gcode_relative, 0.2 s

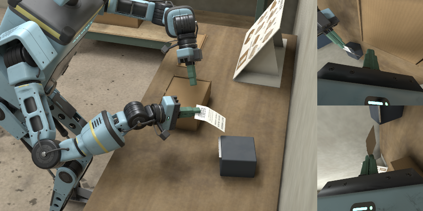R 658 -187 137, 82 55 -14, -16 -2 -99, 0. L 610 -35 147, 32 -50 -81, 18 87 -47, 0. Base. Camera 915 -1448 1119, -24 77 -60, 96 29 0

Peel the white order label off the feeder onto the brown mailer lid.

T1 G91 G1 X-29.4 Y32.4 Z-1.3 A0.0 B0.0 C-2.2 S0.2
T2 G91 G1 X0.0 Y0.0 Z0.0 A0.0 B0.0 C0.0 S0.3
